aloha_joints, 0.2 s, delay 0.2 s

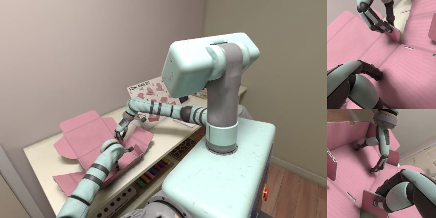R joints 64 38 -39 76 107 -83 -27, 593 -107 71, 15 -1 -99, 10 99 0, 0, tips 11 34 104, 18 43 105, 3 44 104. L joints 57 26 -52 99 51 -93 89, 532 2 15, 2 -10 -99, -99 16 -4, 75, tips 12 6 104, 18 -83 105, 4 -81 105. Torso joints 218. Base. Camera -26 303 632, 55 -69 -47, -78 -62 0
[0.988, 0.454, -0.906, 1.722, 0.889, -1.626, 1.561, 0.93, 0.012, 0.006, 0.104, 0.018, -0.083, 0.105, 0.004, -0.081, 0.105, 1.117, 0.671, -0.683, 1.327, 1.869, -1.449, -0.465, 0.00, 0.011, 0.034, 0.104, 0.018, 0.043, 0.105, 0.003, 0.044, 0.104, 0.218, 0.000, 0.000, 0.000]

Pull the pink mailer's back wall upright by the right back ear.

[0.985, 0.448, -0.911, 1.683, 0.906, -1.599, 1.539, 0.88, 0.012, 0.000, 0.105, 0.018, -0.083, 0.105, 0.002, -0.086, 0.107, 1.010, 0.699, -0.735, 1.597, 1.478, -1.237, 0.034, 0.00, 0.018, 0.060, 0.091, 0.016, 0.026, 0.096, 0.004, 0.037, 0.101, 0.217, 0.000, 0.000, 0.000]
